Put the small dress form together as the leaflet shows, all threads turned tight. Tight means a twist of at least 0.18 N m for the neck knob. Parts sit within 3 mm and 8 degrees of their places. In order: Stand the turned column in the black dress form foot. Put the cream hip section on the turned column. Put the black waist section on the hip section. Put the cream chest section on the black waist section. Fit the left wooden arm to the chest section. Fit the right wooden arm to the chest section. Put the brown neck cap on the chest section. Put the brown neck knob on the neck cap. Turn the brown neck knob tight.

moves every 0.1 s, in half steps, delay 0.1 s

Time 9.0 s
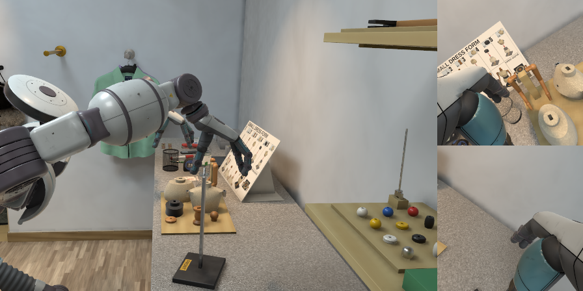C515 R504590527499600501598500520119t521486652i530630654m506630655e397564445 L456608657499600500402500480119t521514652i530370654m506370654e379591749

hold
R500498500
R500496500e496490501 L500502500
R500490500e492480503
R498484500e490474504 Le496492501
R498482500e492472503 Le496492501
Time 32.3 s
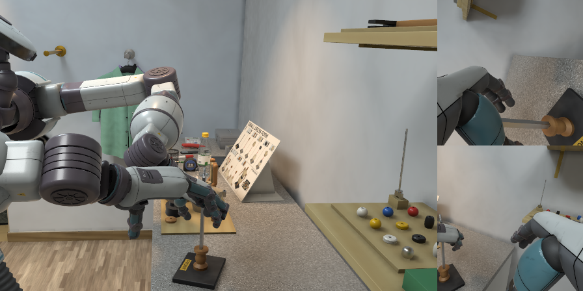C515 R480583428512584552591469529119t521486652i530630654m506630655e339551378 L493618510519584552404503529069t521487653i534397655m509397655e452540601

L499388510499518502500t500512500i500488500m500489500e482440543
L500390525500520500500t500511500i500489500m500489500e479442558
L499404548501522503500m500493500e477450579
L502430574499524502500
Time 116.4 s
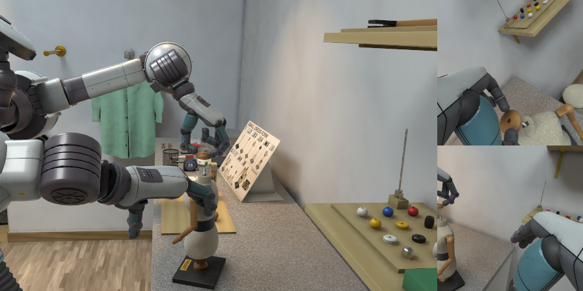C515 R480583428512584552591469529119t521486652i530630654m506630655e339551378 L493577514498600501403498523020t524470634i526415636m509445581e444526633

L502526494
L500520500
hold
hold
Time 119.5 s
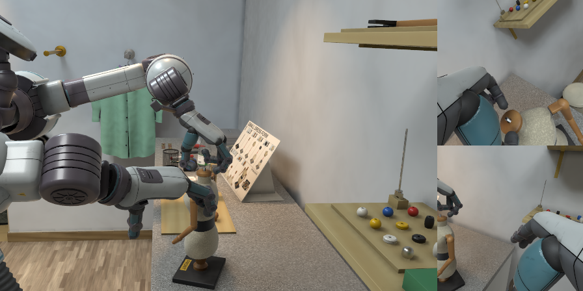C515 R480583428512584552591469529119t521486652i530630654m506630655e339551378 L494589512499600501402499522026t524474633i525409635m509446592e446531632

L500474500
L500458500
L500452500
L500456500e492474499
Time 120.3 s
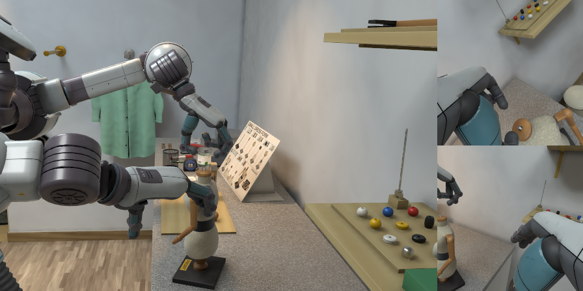C515 R480583428512584552591469529119t521486652i530630654m506630655e339551378 L494577512499600501402499522026t524474633i525409635m509446592e445526631

hold
Lt500500501i500499502m500500501
Lt501506509i500491512m499498514
Lt501520518i501476519m498488538
Lt501532518i506467516m499453557
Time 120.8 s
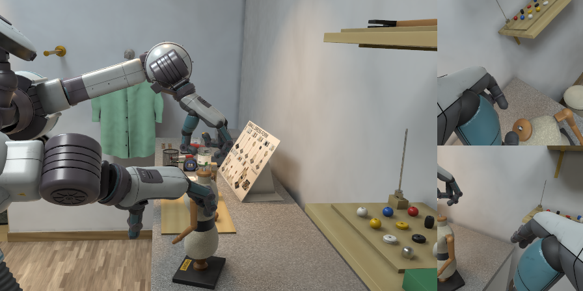C515 R480583428512584552591469529119t521486652i530630654m506630655e339551378 L494577512499600501402499522029t524475636i524407639m508446596e445526631

Lt500531510i508473507m501428547
Lt497521501i507486500m502445525
Li505496499m502468503
Lt497504499i502498499m501486499
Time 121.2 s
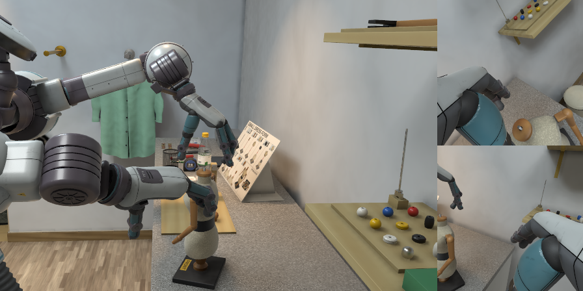C515 R480583428512584552591469529119t521486652i530630654m506630655e339551378 L494577512499600501402499522112t524510653i531372654m508383655e445526631

hold
hold
hold
L502510513500494500500t500497501i500507501m500504500
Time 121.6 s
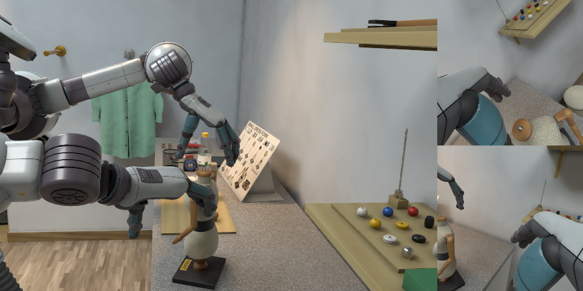C515 R480583428512584552591469529119t521486652i530630654m506630655e339551378 L494577512499600501402499522119t522514652i533371653m509370655e445526631

L504522528500486500500t500493501i500510501m500508500
L505536550500474500500t500490501i500512501m500511500
L508546568500466500500t500489501i500511500m500511500
L507554576500462500500t500490500i500511500m500511500e493512536
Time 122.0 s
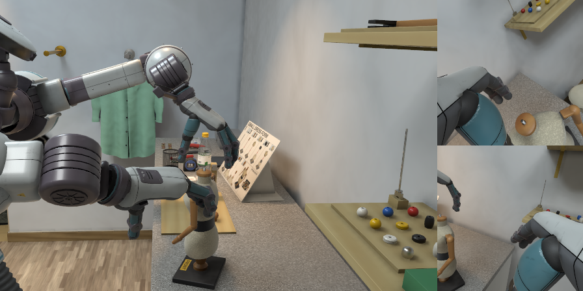C515 R480583428512584552591469529119t521486652i530630654m506630655e339551378 L494581517499600501401499512108t522507653i533381655m509377654e444527634

L507556576500462500500t500489500i500511500m500511500e493514536
L508554574502462501500t500489500i500511500m500511500e494516532
L508556574502462501500t500489500i500511500m500511500e495518528
L509552572502462501500t500489500i500511500m500512500
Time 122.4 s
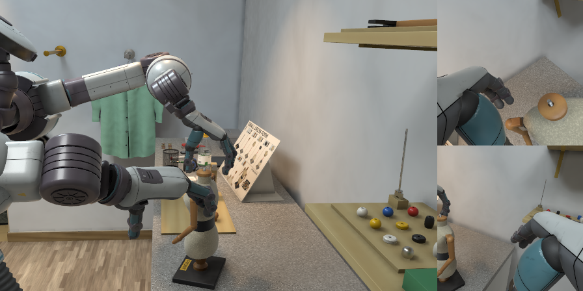C515 R480584428512584552591469529119t521486652i530630654m506630655e339552378 L496593533499600500401499485081t522494653i533394655m509391654e443531642

L507556576502462501500t500490500i500511500m500512500
L507554576502462501500t500490500i500505500m500511500
L507554576500462500500t500491500i500505500m500505500e494522525
L508556574500462500500t500502500i500501500m500501500
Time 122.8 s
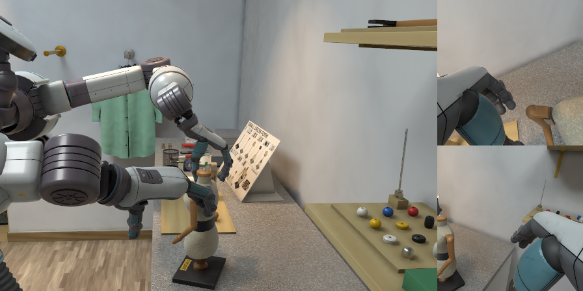C515 R480583428512584552591469529119t521486652i530630654m506630655e339552378 L497604549499600500409499459056t522482653i533407655m509405655e442536648

L508554574502462501500t500493499i500507499m500505499
L507556576502460501500t499500500i500501500m500502500
L510554574503462499500t500496500e495526522
L510554574503462499500t500490499i500503500m500504499e493522523
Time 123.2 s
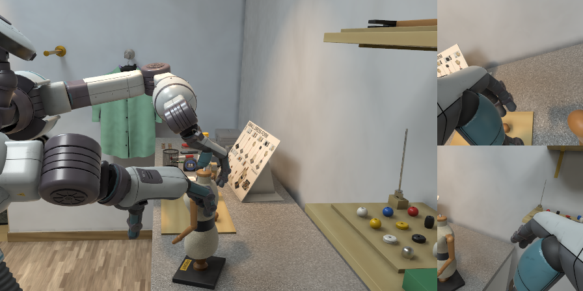C515 R480583428512584552591469529119t521486652i530630654m506630655e339551378 L499615564499600500424499435045t522476653i533411654m509410654e440542654

L508554574502462501500t500498500i500499500m500499500e493526523
L508552574500462500500e493530523
L506556573502462501500
L506550567502466501500
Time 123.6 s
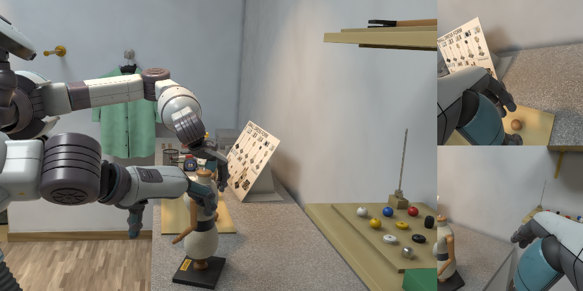C515 R480583428512584552591469529119t521486652i530630654m506630655e339551378 L501626580500600500445500417042t521473653i533410654m509410654e439548659

L508544561502468501500
L506548548500476500500t500501500e497526510
L502550534500482500500e498522506
L501546517
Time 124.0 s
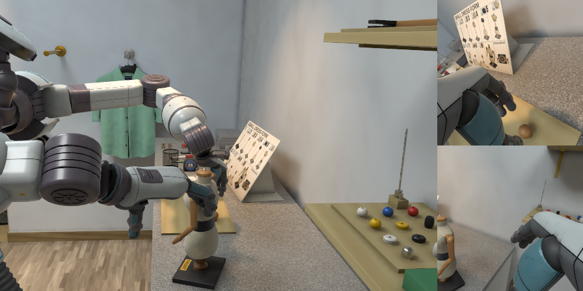C515 R480583428512584552591469529119t521486652i530630654m506630655e339552378 L502637593499600500465500407045t521475653i533409654m509409654e438555663

L500540506
L500526500
hold
hold
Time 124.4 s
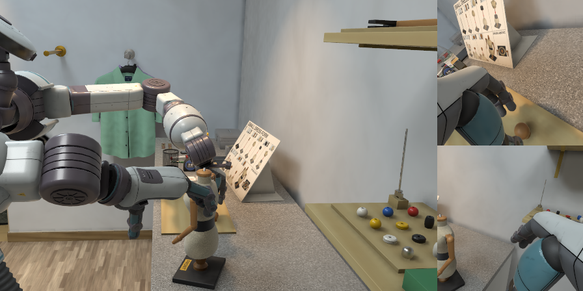C515 R480583428512584552591469529119t521486652i530630654m506630655e339551378 L502645595499600500468500405046t521475653i533409654m509409654e438559663

hold
L501514498
L501528498
L501542498
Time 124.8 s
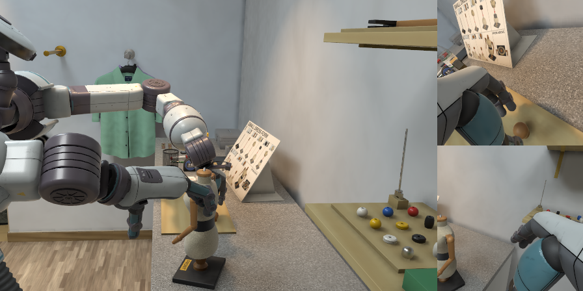C515 R480583428512584552591469529119t521486652i530630654m506630655e339551378 L502646595499600500468500405046t521475653i533409654m509409654e438559663

L501542498e504516493
L500536500
L500526500
hold
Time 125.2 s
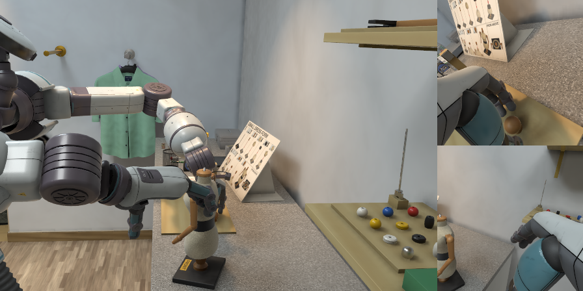C515 R480583428512584552591469529119t521486652i530630654m506630655e339551378 L502654594499600500468500405046t521475653i533409654m509409654e439563661

L500504500
hold
Lt500497500i500503500m500503500
Lt500495500i500504500m500505500
Li500504500
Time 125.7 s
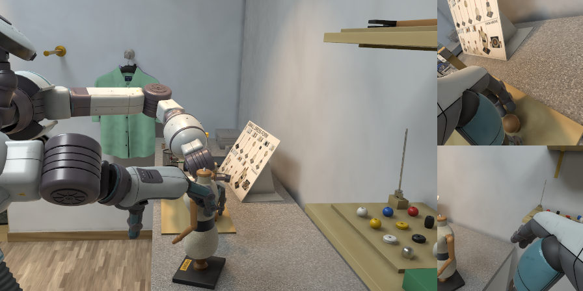C515 R480583428512584552591469529119t521486652i530630654m506630655e339551378 L502655594499600500468500405043t521474653i533410654m509410654e439564661

Lt500496500i500504500m500505500
Lt500496500i500504500m500505500
Li500504500
Lt500496500i500504500m500505500
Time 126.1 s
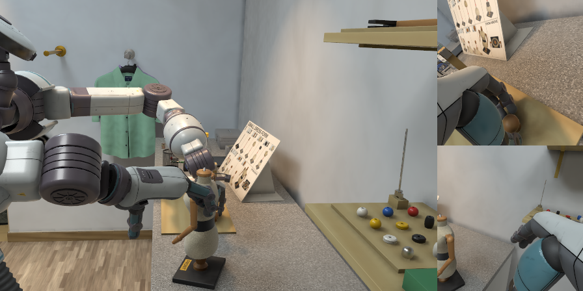C515 R480583428512584552591469529119t521486652i530630654m506630655e339551378 L502655594499600500468500405032t521469653i533416654m509416654e439564661

Lt500496500i500504500m500505500
Lt500496500i500504500
Lt500501500i500505500m500501500
Lt500498500i500501500m500501500
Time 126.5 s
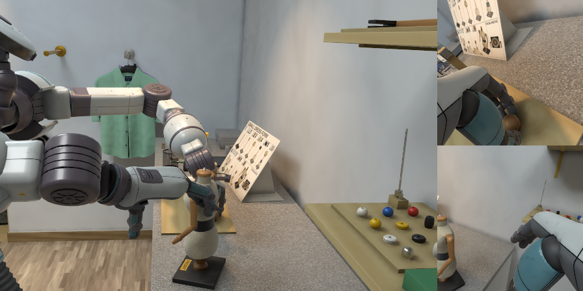C515 R480583428512584552591469529119t521486652i530630654m506630655e339551378 L502655594499600500468500405026t521466653i533420655m509420655e439564661

Lt501491498i500503499m500504499
Lt501486497i499503499m500505498
Lt501490497
Lt501490498i499505499m500505498
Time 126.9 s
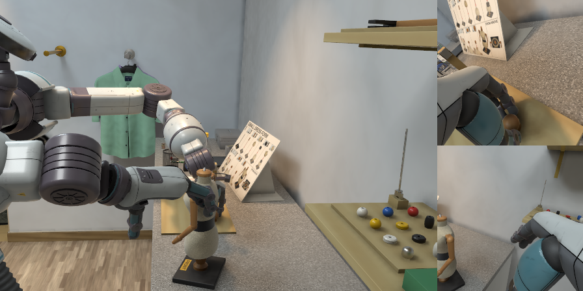C515 R480583428512584552591469529119t521486652i530630654m506630655e339551378 L502655594499600500468500405023t522464653i534420655m509421654e439564661

hold
Lt500490498
hold
hold
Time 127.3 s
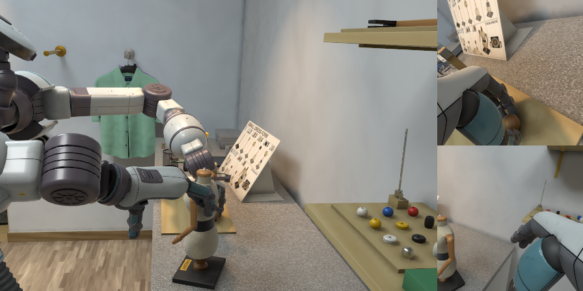C515 R480583428512584552591469529119t521486652i530630654m506630655e339551378 L502655594499600500468500405023t522464653i533420655m509421654e439564661

L500486500
L500466500502498501500
L500434500502494501500e496466505
L498412499500490500500e497456503
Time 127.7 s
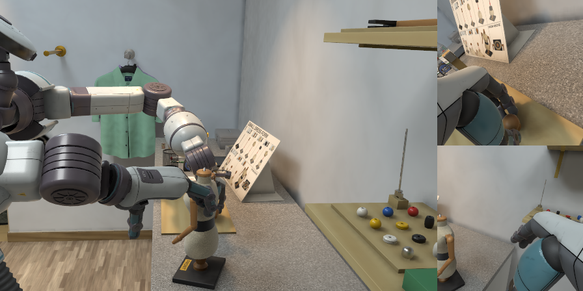C515 R480583428512584552591469529119t521486652i530630654m506630655e339551378 L502651595499600501469501405023t522464653i533420655m509421654e439562662

L500394500500488500500t501489497i499505498e496432499
L499392497500488500500t501488497i499506498m500506498e496400486
L499388489500486500500t501486496i499507498m500507497e499388470
L497390476502484501500t501485496e498388460
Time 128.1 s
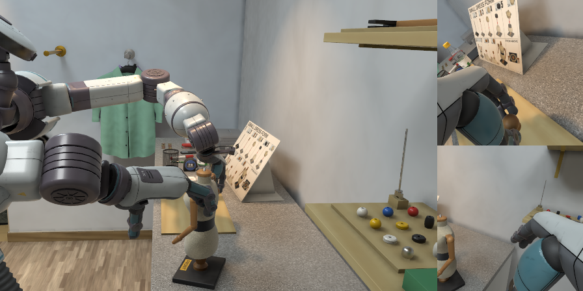C515 R480583428512584552591469529119t521486652i530630654m506630655e339551378 L502629594500600500477500403023t522464653i533420654m509421654e438548661

L494402460501484503500e501396446
L495404442499484502500t501486496m499507497e503400432
Re499494502 L493420424499484502500e506408414
L492434412501486503500e509426406
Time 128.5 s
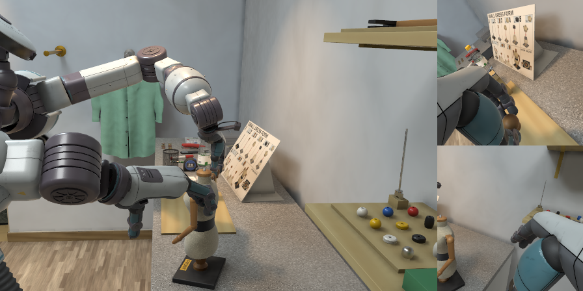C515 R480583428512584552591469529119t521486652i530630654m506630655e339551378 L501609585500600500489500401023t522464653i533420654m509421654e438527651

L490444405502486501500e509432394
L492446401502486501500e503440398
L490448400500488500500e497438392
L489452402499488502500e497454396
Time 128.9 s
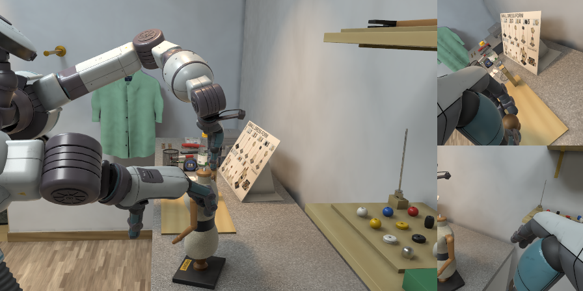C515 R480583428512584552591469529119t521486652i530630654m506630655e339551378 L499597566500600501499501400022t522464653i533420654m508421654e439512630

L489446402500486500500
L489452402500486500500
L490454400500488500500
L491452403500488500500e496490406
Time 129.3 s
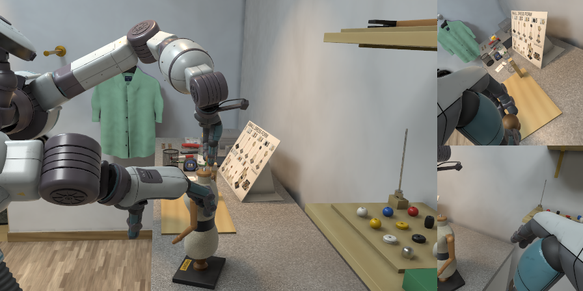C515 R480583428512584552591469529119t521486652i530630654m506630655e339551378 L497587545500600502509502400022t522464653i533420654m508421654e439505610

L490454407500486500500e480472397
L489456410500488500500e479476401
L490456419498490499500e489496421
L493466431498490499500
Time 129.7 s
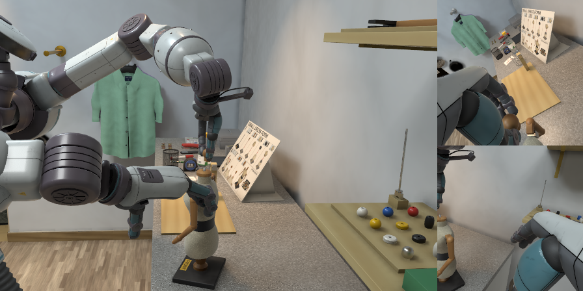C515 R480583428512584552591469529119t521486652i530630654m506630655e339551378 L495577526500600502518502402022t522464653i533420654m508421654e436502589

L497476444500492500500e492506441
L497476451500494500500e481492440
L496490461500494500500e484496451
L495506469e494506467
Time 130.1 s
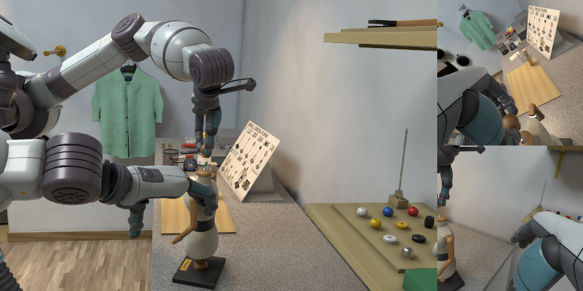C515 R480583428512584552591469529119t521486652i530630654m506630655e339550378 L494571514500600502523502403022t522464653i533420654m508421654e434502576

L499516483e504512487
L501526496e512518502
L501528504
hold
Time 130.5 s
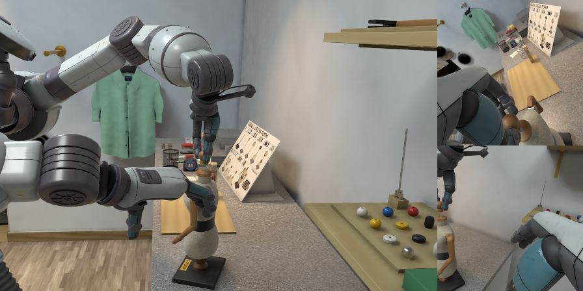C515 R480584428512584552591469529119t521486652i530630654m506630655e339551378 L493576511499600502524502403022t522464653i533420654m508421654e435505572

hold
hold
hold
hold
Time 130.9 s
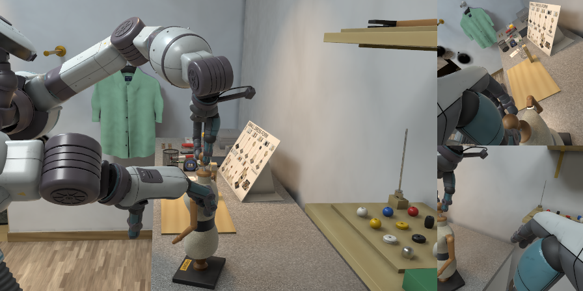C515 R480583428512584552591469529119t521486652i530630654m506630655e339551378 L493576511500600502524502403022t522464653i533420654m508421654e435505573

L503506499500498500500
L503512499
L503514499
L500514500e510514507
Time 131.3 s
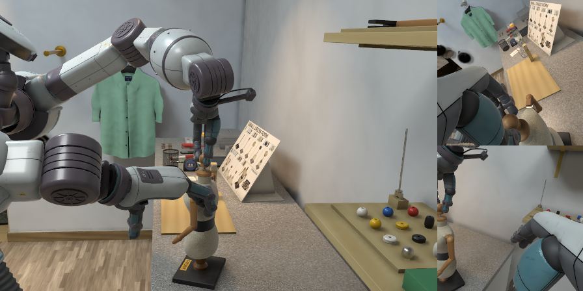C515 R480583428512584552591469529119t521486652i530630654m506630655e339551378 L493577511500600502525502403022t522464653i533420654m508421654e435506572

L500512500498498499500
L500512500
L500508500
hold
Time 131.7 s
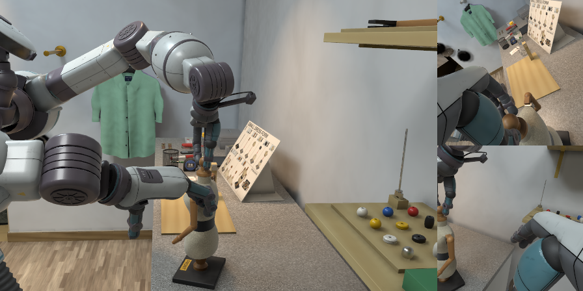C515 R480583428512584552591469529119t521486652i530630654m506630655e339550378 L494579511500600501526501403022t522464653i533420654m508421654e437508574

hold
L500506500501514503500t500488497m500505499e508510509
L500506500501530503500t499489497i499506498e511512525
L500506500500550500500t499490498m500504499e521520545
L500502500498568499500t499491498
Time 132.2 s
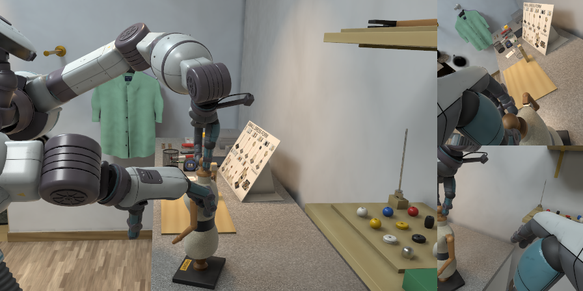C515 R480584428512584552591469529119t521486652i530630654m506630655e339551378 L493580511499600501516502401022t522463653i533421654m508422654e438510575

L500502500498590499500t500492498e491462560
L497500501500604500500i499505499e479442573
L497498501501608498500
L499500502498608499500e505494611
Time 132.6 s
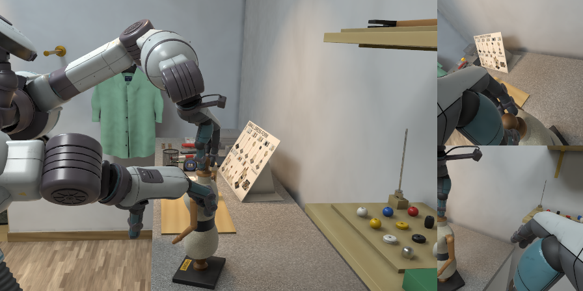C515 R480583428512584552591469529119t521486652i530630654m506630655e339551378 L493580511499600501458501409022t521463653i533421654m508422654e438504588

L499498502497610501500
L501498503497610501500t500493499e504516627
L499498502496610499500
L499498502496608499500i500504499e503540623
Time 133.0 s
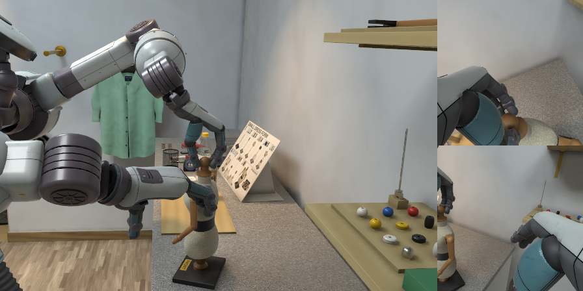C515 R480583428512584552591469529119t521486652i530630654m506630655e339551378 L493580511499600502406500466022t521464653i533421654m508422654e438504610

L499498502497604501500
L502498501497598501500e503554595
L502496501496592501500
L502496501496584501500
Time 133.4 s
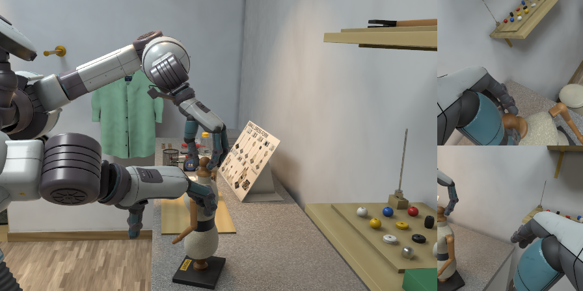C515 R480583428512584552591469529119t521486652i530630654m506630655e338551378 L493581511500600503408499539022t521463653i534421654m508421654e439513632

L502498501497580503500
L503496499499576504500e519570521
L503498499497576501500
L501496498497576501500e523570493
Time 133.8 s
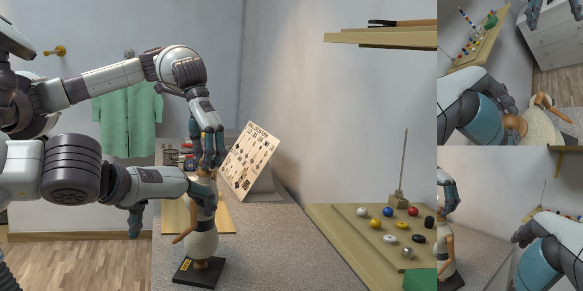C515 R480583428512584552591469529119t521486652i530630654m506630655e339551378 L493580511500600502445499583022t521464653i534421654m508421654e442527641

L503496499499576502500
L503498499499574502500
L501500498499560502500t501491498m501503499e520544462
L501498498501540503500t500493498i499503499
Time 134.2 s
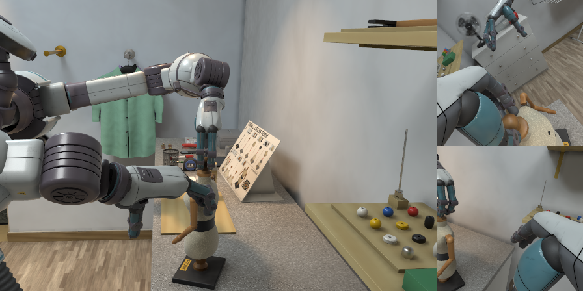C515 R480583428512584552591469529119t521486652i530630654m506630655e339551378 L493580511501600501496499600022t521464653i534421654m508422654e447541637

L501496498501508503500t500498500i500501500m500501500
L500496500501480503500t499500500i500499500m499500500
L498494499502450501500t499500500m499499500
L498496499500432500500t500500499i500499500m500498500e476440536
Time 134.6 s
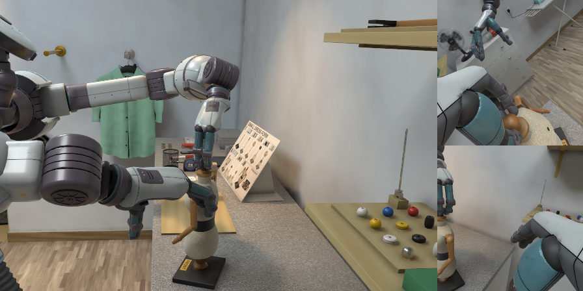C515 R480584428512584552591469529119t521486652i530630654m506630655e339550378 L493580511500600501506499600024t522466654i534421654m509422654e448543635

L497496501498424499500t500501500i500499500
L497498501498422499500t501502500i500497500m500496500
L498500499500420500500t501505500i500493500m500494500
L498502499500420500500t501504500i500494500e475418486
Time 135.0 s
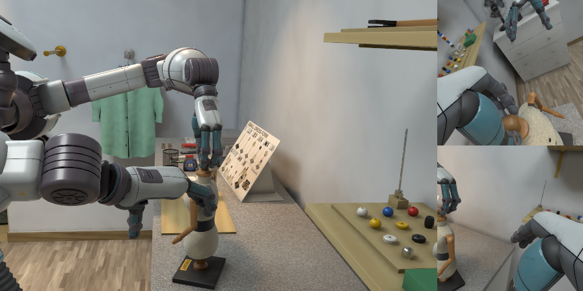C515 R480583428512584552591469529119t521486652i530630654m506630655e339551378 L493579511500600501457499590028t521468654i534419654m509419655e443530641

L499502497500422500500t500502499i500497500
L500500500501418498500
L500500500503408499500t500499500
L500500500503400499500
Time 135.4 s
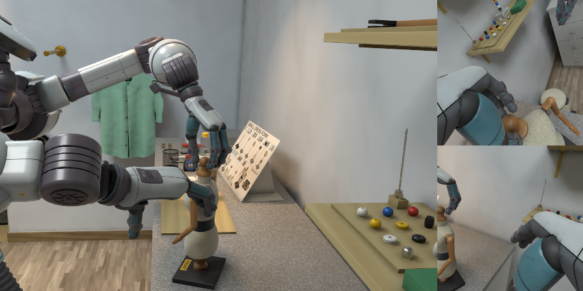C515 R480583428512584552591469529119t521486652i530630654m506630655e339551378 L493579511499600500415499553036t522471653i534414654m509414655e439516636

L499500496503396499500
L501502496503392499500e499458384
L501500496503390499500
L501500498504388499500e498480374
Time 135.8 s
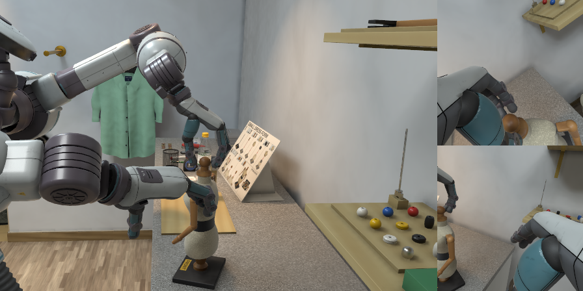C515 R480583428512584552591469529119t521486652i530630654m506630655e339551378 L493579511499600499402499482036t522470653i534414654m509414655e438506618

L500500500504388499500
L500500500504388499500e500508380
L501502498504390501500e496512386
L501500498504394501500t500497500i499502500m500502500e509538406
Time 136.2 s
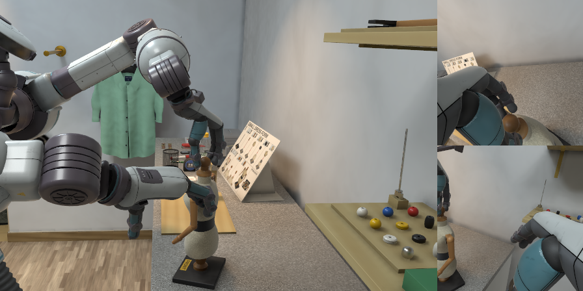C515 R480583428512584552591469529119t521486652i530630654m506630655e339551378 L493579511500600499443499418036t522470653i534414654m509414655e439505595

L501496498504404501500t500494500i499505500m500505500e508538423
L501502503504420501500e494514433
L502498501502442501500t500495500i500505500m501505500e482490444
L498496499502462501500t500496500i500505500m501505500e485490462
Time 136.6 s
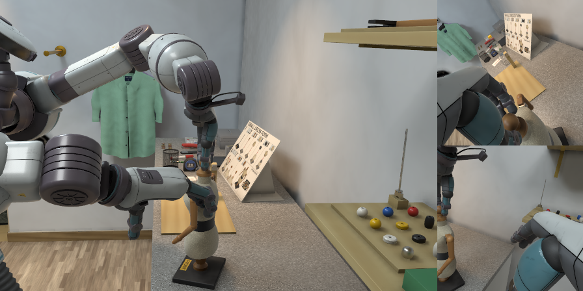C515 R480584428512584552591469529119t521486652i530630654m506630655e339551378 L494579511500600500507500400027t522466653i533418654m509418655e439509578

L496500499502482501500t500499499i501500500m500502499
Lt500495498i500501499m499503498
Lt500491498i499503499m499503498
Lt500493498
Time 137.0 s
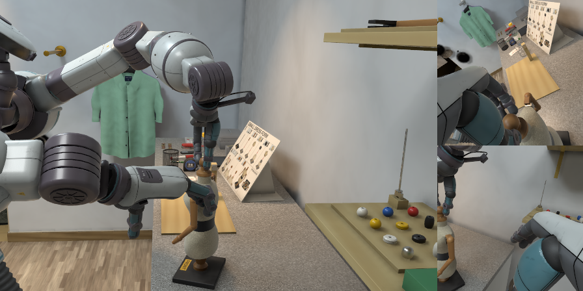C515 R480583428512584552591469529119t521486652i530630654m506630655e339551378 L493579511500600501525501403025t522465653i534418655m509419655e437508574

L500498500500504500500
L499500502500516500500e504500514
L499500502500532500500t501494499e512508529
L499500502499554502500e520516550
